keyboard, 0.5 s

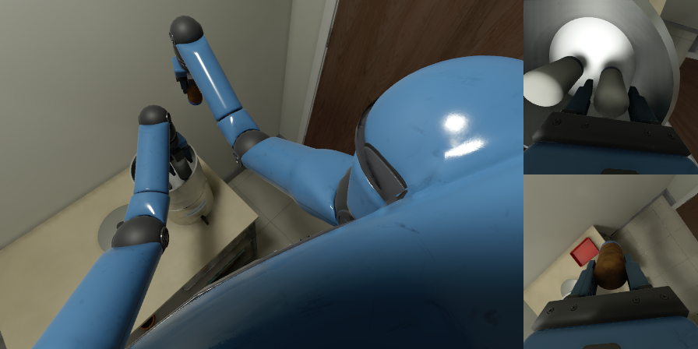R -223 535 637, -20 94 28, 95 12 27, 48. L -281 696 438, 0 100 0, 69 0 72, 62. Base. Head -37 60. Camera 948, 0 87 50, 100 0 0

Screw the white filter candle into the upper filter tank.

R> x11
